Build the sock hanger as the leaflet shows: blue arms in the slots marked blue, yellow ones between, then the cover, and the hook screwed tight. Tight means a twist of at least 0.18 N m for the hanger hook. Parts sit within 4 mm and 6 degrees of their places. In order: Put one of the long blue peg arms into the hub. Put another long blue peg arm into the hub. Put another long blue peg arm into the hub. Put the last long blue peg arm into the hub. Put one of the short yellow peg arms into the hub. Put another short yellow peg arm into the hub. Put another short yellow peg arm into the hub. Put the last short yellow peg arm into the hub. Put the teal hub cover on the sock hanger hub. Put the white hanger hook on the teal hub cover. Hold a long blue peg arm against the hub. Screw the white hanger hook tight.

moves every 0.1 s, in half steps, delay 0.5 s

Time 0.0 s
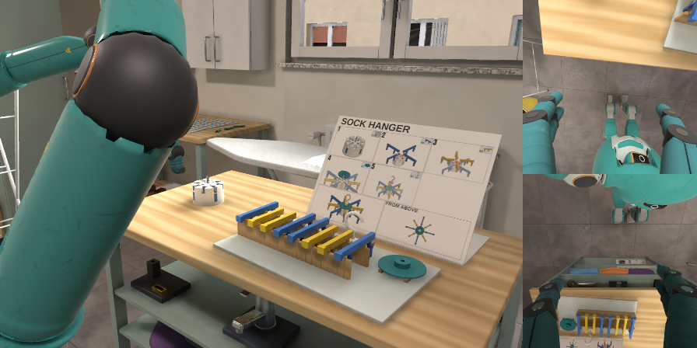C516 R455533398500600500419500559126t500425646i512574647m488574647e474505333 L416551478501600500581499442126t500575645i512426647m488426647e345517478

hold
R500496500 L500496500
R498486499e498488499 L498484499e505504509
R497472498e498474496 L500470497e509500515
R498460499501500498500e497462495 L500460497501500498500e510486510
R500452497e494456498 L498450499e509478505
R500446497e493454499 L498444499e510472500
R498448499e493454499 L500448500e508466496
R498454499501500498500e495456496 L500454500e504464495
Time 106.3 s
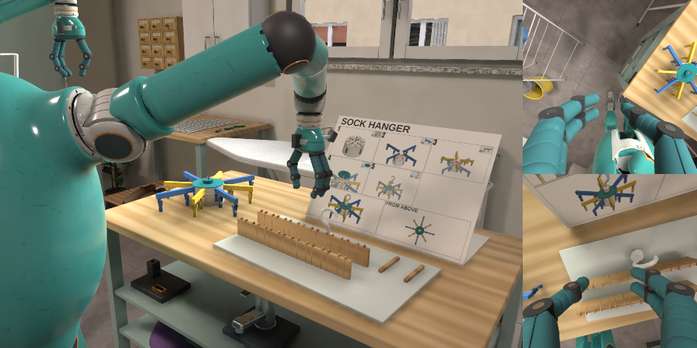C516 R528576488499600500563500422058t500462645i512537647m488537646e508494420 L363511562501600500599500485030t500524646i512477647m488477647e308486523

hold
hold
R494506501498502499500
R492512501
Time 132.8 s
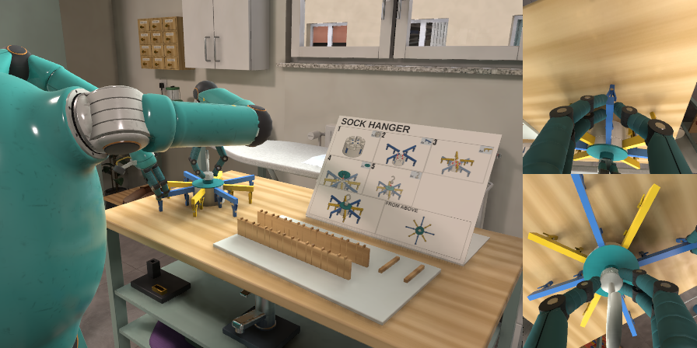C516 R459585555500600500402500479022t500481645i512519646m488520646e493539489 L426594534532594514442507581006t500512645i512489646m488489646e341506529

R500500500500526500500t500506498i500495499m500495499
R500498500t500499500i500501500m500501500
Rt500498500i500502500m500502500
R500498500500496500500t500497500i500503500m500503500
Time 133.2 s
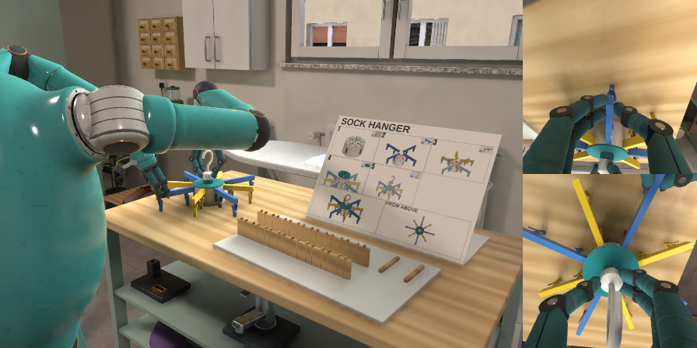C516 R458585555500600500414500552022t500481645i512519646m488520646e492542489 L426594534532594514442507581006t500512645i512489646m488489646e341506528

R500500500500482500500t500497500i500504500m500504500
R502500501500464500500t500495500i500505500m500505500
R502500501500436500500
R500500500500408500500m500502500
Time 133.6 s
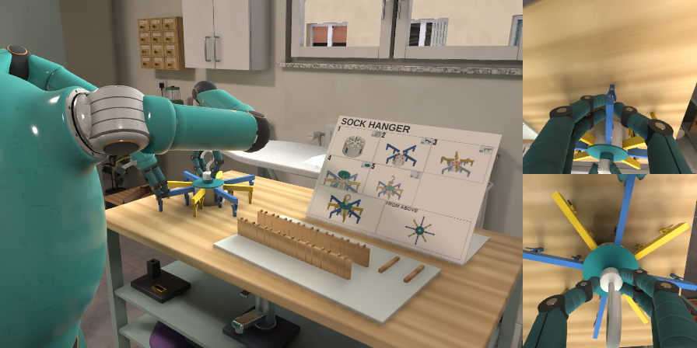C516 R458585555500600500424500565025t500478645i512521647m488521647e492543489 L426594534532594514442507581006t500512645i512489646m488489646e341506528

R499500502501396498500
R499500502501394498500
R499500502501392498500
R499500502500392500500
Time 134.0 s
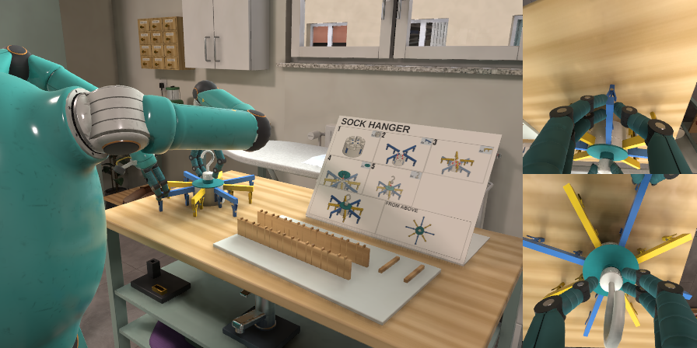C516 R458585555500600500413500549034t500474645i512525647m488526647e492542489 L426594534532594514442507581006t500512645i512489646m488489646e341506528

R499500502500392500500
R499500502501392498500
R500500500501394498500
R500500500501392498500
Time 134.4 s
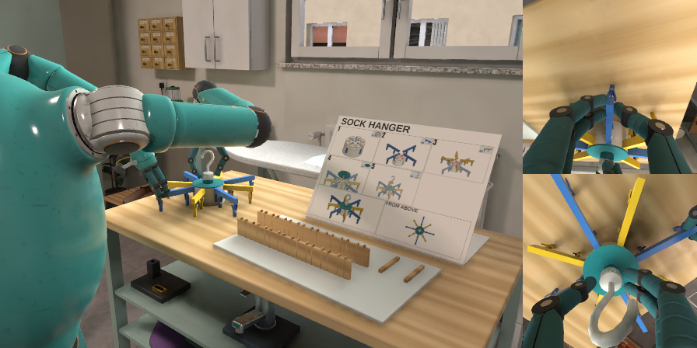C516 R458585555500600500404500474037t500472645i512527647m488527647e492540490 L426594534532594514442507581006t500512645i512489646m488489646e341506528

R498500499501392498500
R497500500500392500500
R497500500500392500500
R498500499501392498500
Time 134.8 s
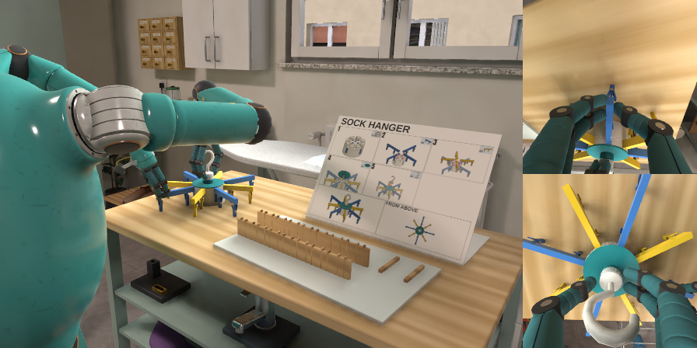C516 R458585556500600500453500412037t500472645i512527647m488527647e493538490 L426594534532594514442507581006t500512645i512489646m488489646e341506528

R498500499503392500500
R500500500500392500500
R501500498500394500500
R498500499501392498500
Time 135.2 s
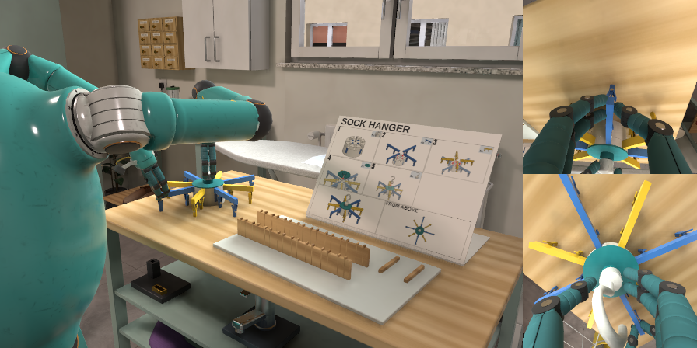C516 R458585556500600500531500405037t500472645i512527647m488527647e493536490 L426594534532594514442507581006t500512645i512489646m488489646e341506528

R498500499501392498500
R501500498500392500500
R501500498500394500500
R501500498501394498500
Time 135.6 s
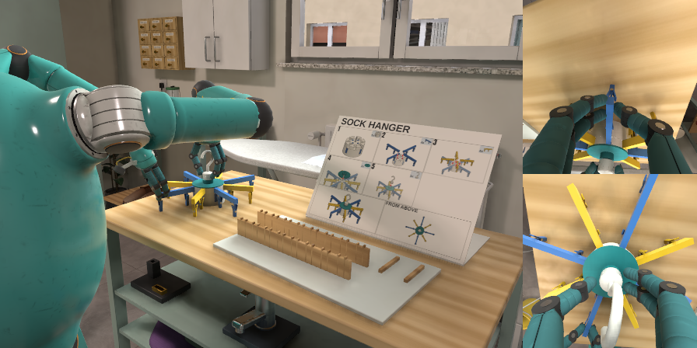C516 R458585555500600500591500457037t500472645i512527647m488527647e493535490 L426594534532594514442507581006t500512645i512489646m488489646e341506528

R501500498503392500500
R501500498500392500500
R501500498500394500500
R500500500501400498500
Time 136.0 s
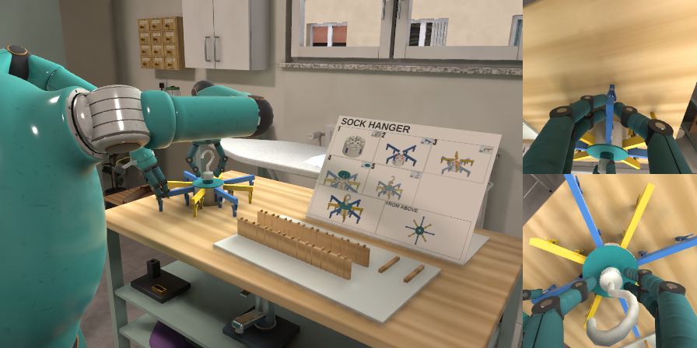C516 R458585555500600500593500536037t500472645i512527647m488527647e493534490 L426594534532594514442507581006t500512645i512489646m488489646e341506528

R502500501501422498500
R502500501500448500500
R500500500500474500500
hold
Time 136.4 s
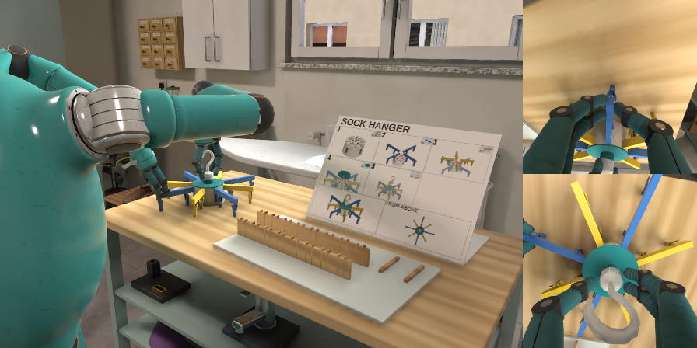C516 R458585555500600500538500592037t500472645i512527647m488527647e494533489 L426594534532594514442507581006t500512645i512489646m488489646e341506528

hold
hold
Rt500502500i500498500m500498500
R502500501t500506499i500496499m500496499
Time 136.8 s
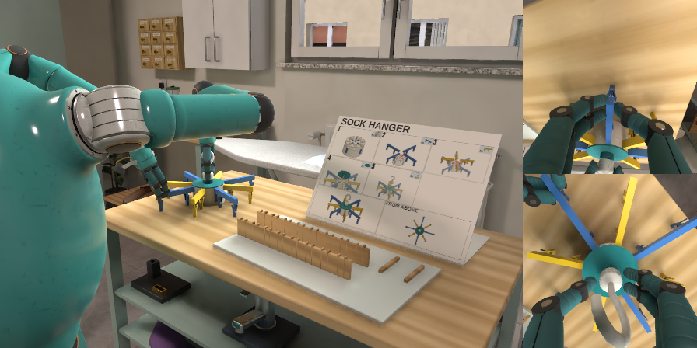C516 R458585555500600500488500599037t500472645i512527647m488527647e494532489 L426594534532594514442507581006t500512645i512489646m488489646e341506528

Rt500505500i500495500m500495500
Rt500504500i500495500m500495500
Rt500504500i500496500
Rt500499500i500495500m500496500
Ri500500501m500495500
Rt500504499i500497499m500498499
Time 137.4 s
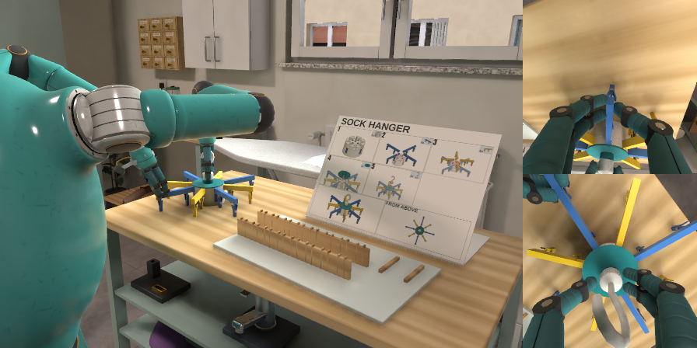C516 R458585555500600500487500599034t500474645i512525646m488525646e494532489 L426594534532594514442507581006t500512645i512489646m488489646e341506528

Rt500515495i500491497m500492497
Rt500520493i500486495m500488496
R500500500500508500500m500488496
R500502500500524500500t500518493i500486495m500487495
R500502500500550500500t500518493m500486495
R500502500499580502500i500485495
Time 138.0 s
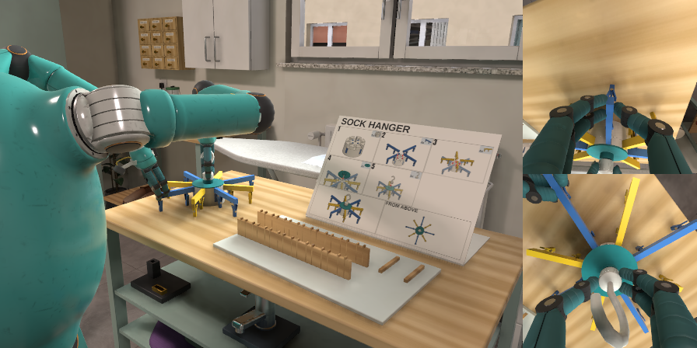C516 R458585555500600500487500599025t500477645i512520647m488520646e494532489 L426594534532594514442507581006t500512645i512489646m488489646e341506528

R499502502499600502500t500520492m500485495
R499502502499606502500i500484494e499512502
R499502502500608500500t500523490i500482494m500483494
R499502502500608500500t500524489i500481493m500482493
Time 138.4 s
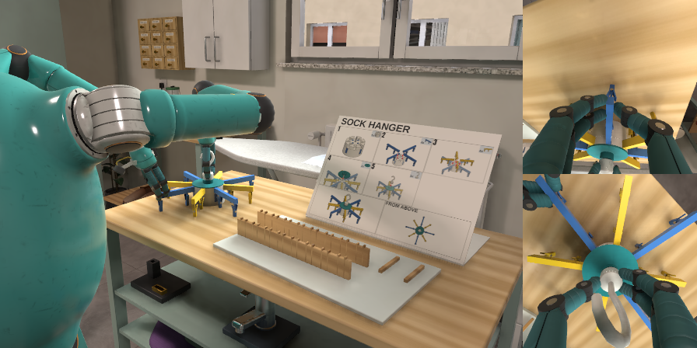C516 R458585555500600500500500600022t500480645i512520646m488519646e494532489 L426594534532594514442507581006t500512645i512489646m488489646e341506528

R499502502499608502500
R499502502499608502500
R499502502499608502500
R500502503499608502500
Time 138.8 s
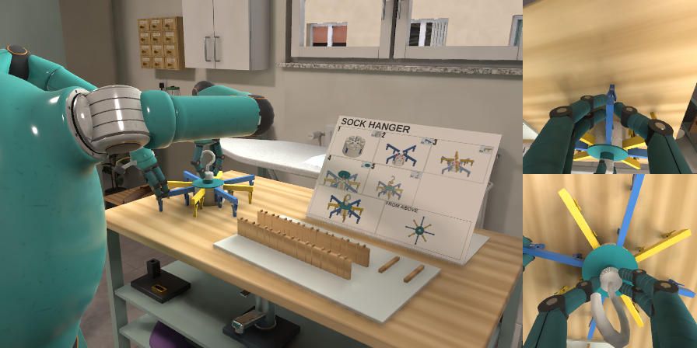C516 R458585555500600500567500574022t500480645i512519646m488519646e494533489 L426594534532594514442507581006t500512645i512489646m488489646e341507528

R500502503499608502500
R502502501500608500500
R502502501500608500500
R502502501499608502500
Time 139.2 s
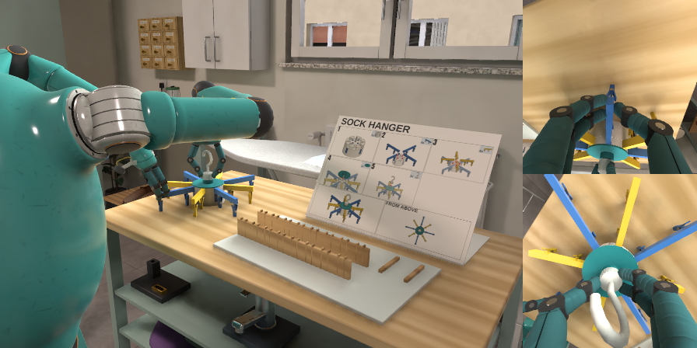C516 R458585555500600500600500502022t500480645i512519646m488519646e494535490 L426594534532594514442507581006t500512645i512489646m488489646e341506529

R502502501499608502500
R502502501499608502500
R502502501499608502500
R503502500499608502500
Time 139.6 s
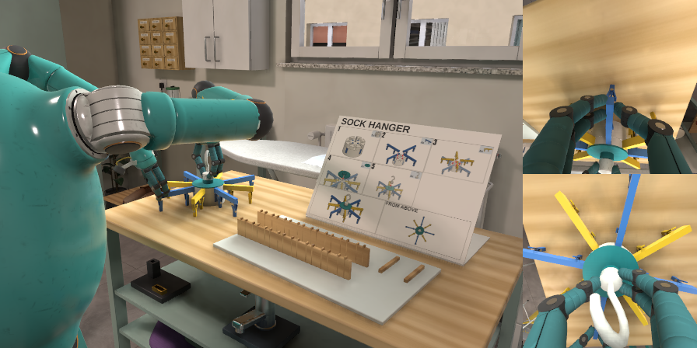C516 R458585555500600500570500429022t500480645i512519646m488519646e493536490 L426594534532594514442507581006t500512645i512489646m488489646e341507529

R503502500499608502500
R503502500499608502500
R503502500499608502500
R501502498500606500500
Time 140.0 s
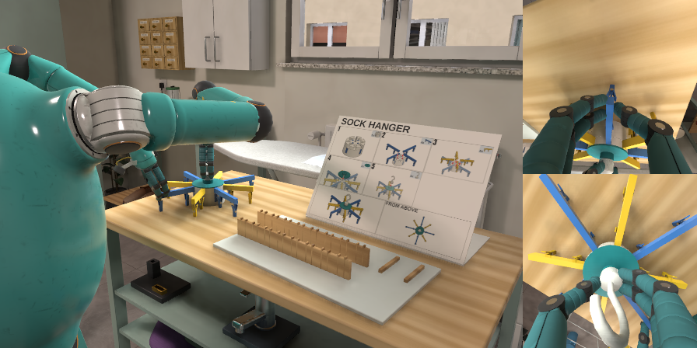C516 R458585556500600500496500400022t500480645i512519646m488519646e493537490 L426594534532594514442507581006t500512645i512489646m488489646e341507529

R501502498498608499500e496516499
R501502498499608502500
R501502498499608502500
R501502498499606502500
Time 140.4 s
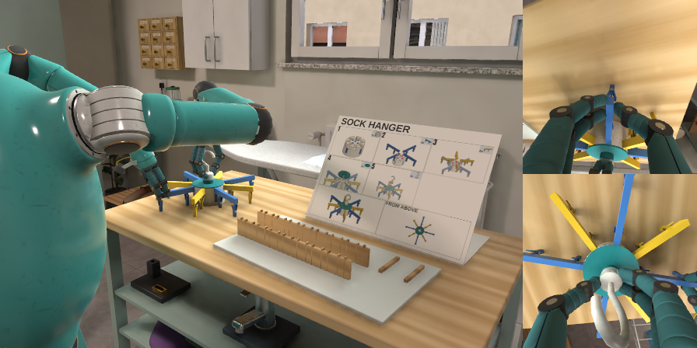C516 R458585556500600500425500434022t500480645i512519646m488519646e493538490 L426594534532594514442507581006t500512645i512489646m488489646e341507529

R501502498499590502500
R501502498500564500500
R500502500500538500500t500512496i500490497m500490497
R500500500500516500500t500499500i500499500m500499500
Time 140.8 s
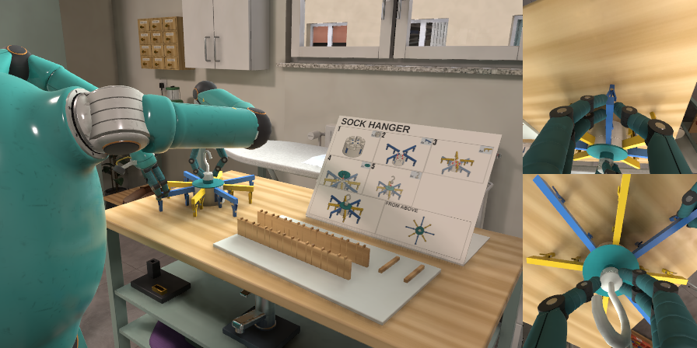C516 R458586555500600500400500508022t500480645i512519646m488519646e492541490 L426594534532594514442507581006t500512645i512489646m488489646e341506529

Rt500499500i500501500m500501500
Rt500498500i500503500m500503500
R501500498500490500500t500497500i500504500m500504500
R500500500500474500500t500495500i500506500m500505500
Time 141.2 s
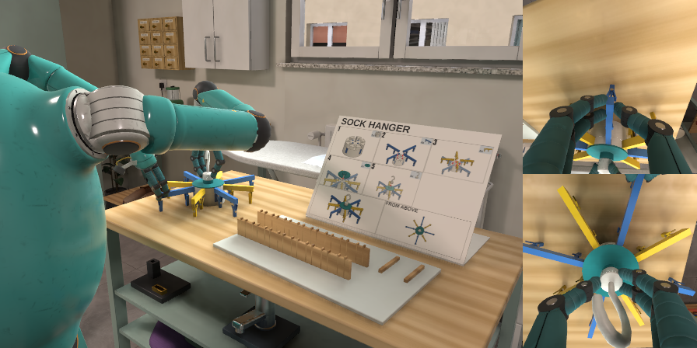C516 R458586555500600500422500562022t500480645i512519646m488519646e492542489 L426594534532594514442507581006t500512645i512489646m488489646e341507529

R500500500500450500500m500505500
R499498502500420500500t500497500m500503500
R500498503501400498500i500501500
R500500503501394498500
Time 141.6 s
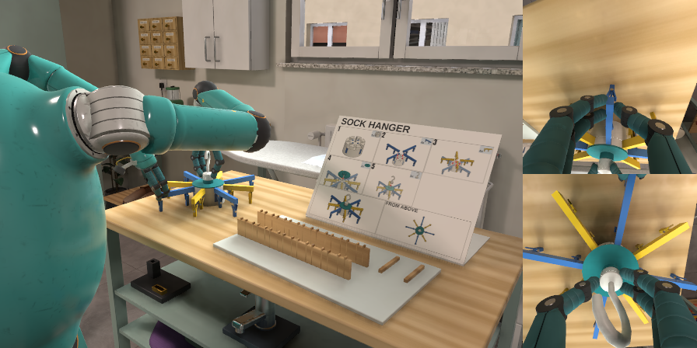C516 R458585555500600500424500564027t500478645i512522647m488522646e492543489 L426594534532594514442507581006t500512645i512489646m488489646e341507529

R499500502501394498500
R499500502500392500500
R499500502500392500500
R499500502501392498500
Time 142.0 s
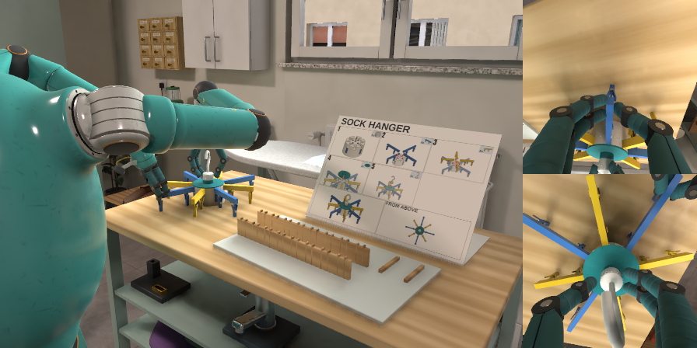C516 R458585555500600500403500523037t500473645i512527647m488527647e492541489 L426594534532594514442507581006t500512645i512489646m488489646e341506529

R500500500501392498500
R500500500500392500500
R497500500500392500500
R497500500503392500500
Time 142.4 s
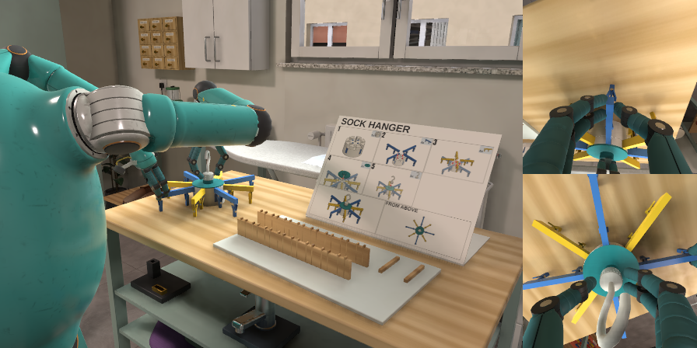C516 R458585555500600500416500446037t500473645i512527647m488527647e493539490 L426594534532594514442507581006t500512645i512489646m488489646e341506529

R497500500503392500500
R498500499501392498500
R500500500501392498500
R500500500500392500500
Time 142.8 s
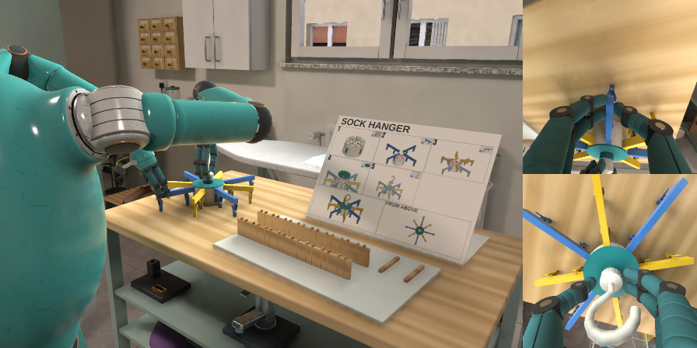C516 R458585556500600499481499402037t500473645i512527647m488527647e493537490 L426594534532594514442507581006t500512645i512489646m488489646e341506529

R498500499500394500500
R500500497501394498500
R500500497501392498500
R501500498501392498500
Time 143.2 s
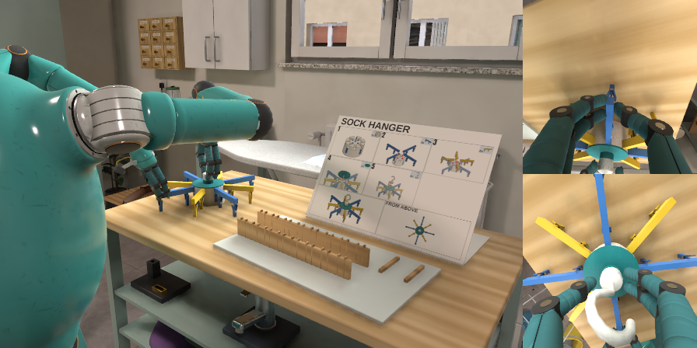C516 R458585556500600500559500419037t500473645i512527647m488527647e493536490 L426594534532594514442507581006t500512645i512489646m488489646e341506529

R500500500500394500500
R500500500500392500500
R500500497501392498500
R501500498501392498500
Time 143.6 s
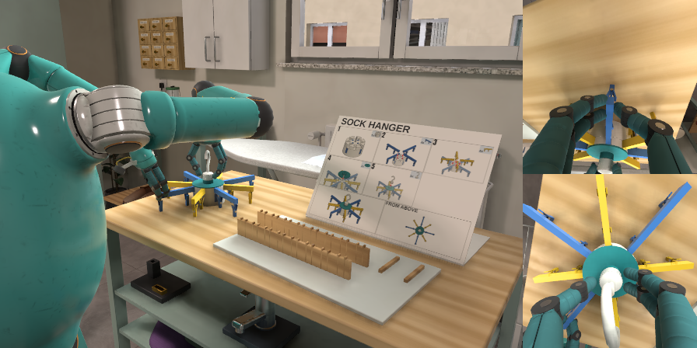C516 R458585555500600500599500486037t500473645i512527647m488527647e493535490 L426594534532594514442507581006t500512645i512489646m488489646e341506529

R501500498500394500500
R503500500500394500500
R502500501500410500500
R500500500500436500500
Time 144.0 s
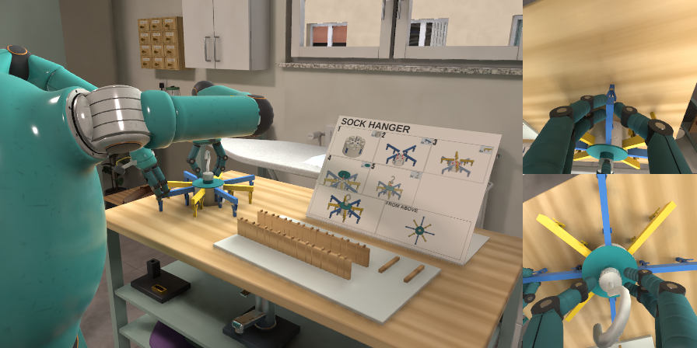C516 R458585555500600500578500562037t500473645i512527647m488527647e494533490 L426594534532594514442507581006t500512645i512489646m488489646e341506529

R500500500500462500500
hold
hold
hold
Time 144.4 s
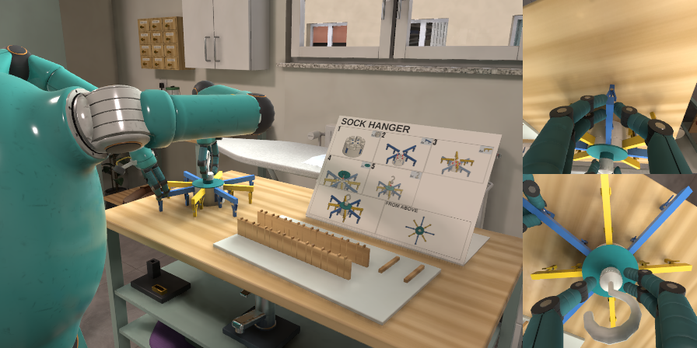C516 R458585555500600500511500599037t500473645i512527647m488527647e494532489 L426594534532594514442507581006t500512645i512489646m488489646e341506529

R500502500t500501500i500498500m500499500
Rt500505499i500495499m500495499
Rt500504500i500495500m500495500
Rt500504501i500495500m500495500
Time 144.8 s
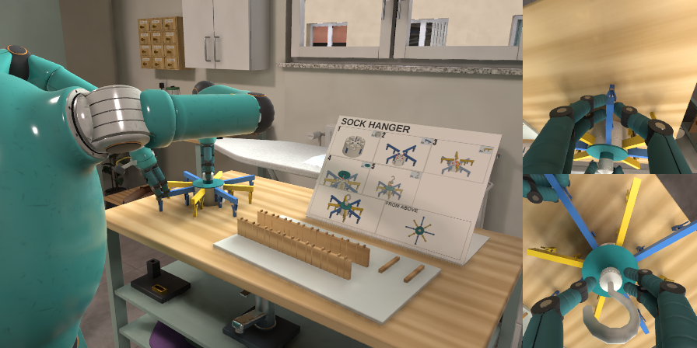C516 R458585555500600499487500599037t500473645i512527647m488527647e494532489 L426594534532594514442507581006t500512645i512489646m488489646e341506529

Rt500503501i500496500m500496500
Rt500504500i500495500m500496500
Rt500499500i500498500m500499500
Rt500510497i500493498m500493498
Rt500519492i500486495m500486495
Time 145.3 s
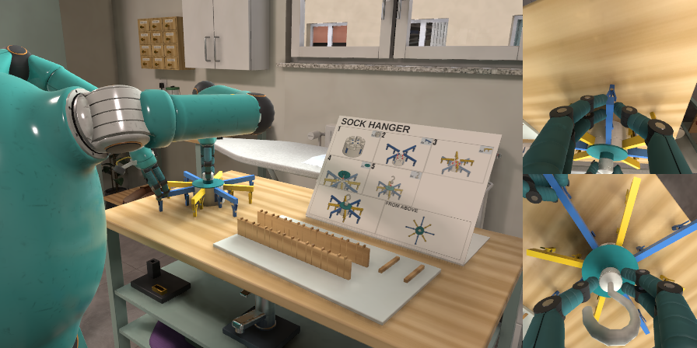C516 R458586555500600499487500599029t500476645i512523646m488523646e494532489 L426594534532594514442507581006t500512645i512489646m488489646e341506529

R498500499500502500500t500526488i500481492m500481492
R498502499500516500500t500524489m500482493
R500502500500534500500t500524489i500481493m500481493
R500502500500562500500
R500502500500586500500
R500502500499598502500
R499502502499602502500e497512500
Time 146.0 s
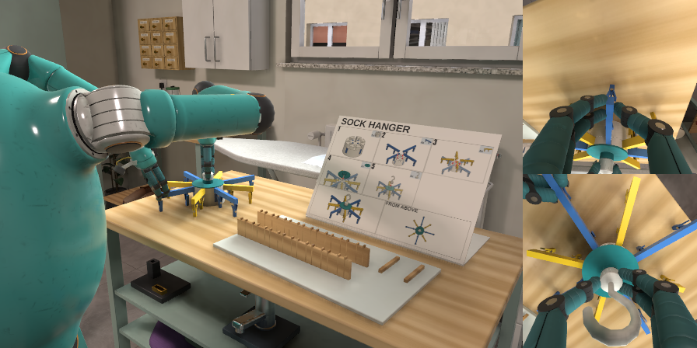C516 R458586555500600500489500599022t500480645i512519646m488519646e494532489 L426594534532594514442507581006t500512645i512489646m488489646e341506529

R499502502499602502500
R499502502500600500500
R499502502500602500500 Lt500494498i500504499m500507497
R499502502499602502500
